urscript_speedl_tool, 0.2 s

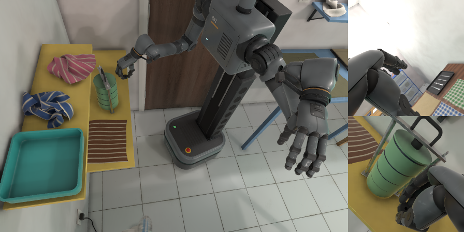R -149 884 848, -5 100 -2, -92 -5 -39, 16, tips 17 28 124, 25 60 124, 6 63 124, -14 43 56. L 348 447 223, -16 86 -48, 27 50 82, 96, tips 17 13 122, 29 -106 123, 6 -107 125, -18 -107 121. Base. Camera 1026, 11 82 56, 99 -14 0

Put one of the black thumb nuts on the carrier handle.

speedl(in_tool([0.079, 0.029, -0.111, 0.00, 0.00, -0.01]), a=5) # right
rq_move(251) # right
set_thumb([0.000, 0.000, 0.000]) # right
set_index([0.000, 0.000, 0.000]) # right
set_middle([0.000, 0.000, 0.000]) # right
set_ring([0.000, 0.000, 0.000]) # right
speedl(in_tool([0.000, 0.000, 0.000, 0.00, 0.00, 0.00]), a=5) # left
rq_move(0) # left
set_thumb([0.000, 0.000, 0.000]) # left
set_index([0.000, 0.000, 0.000]) # left
set_middle([0.000, 0.000, 0.000]) # left
set_ring([0.000, 0.000, 0.000]) # left
set_base([0.000, 0.000, 0.00])
